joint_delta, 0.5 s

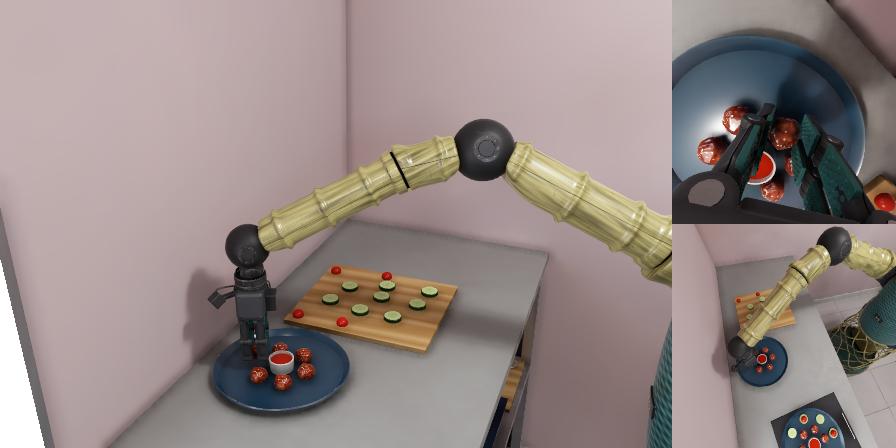R joints 120 -1 25 61 -24 -65 6, 945 -20 852, -1 -1 -100, 33 -94 0, 30. Torso joints 480. Base. Camera 384 1049 1659, 31 -86 -41, -94 -33 -1

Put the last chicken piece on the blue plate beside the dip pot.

R488500499502495515503498 B500500500
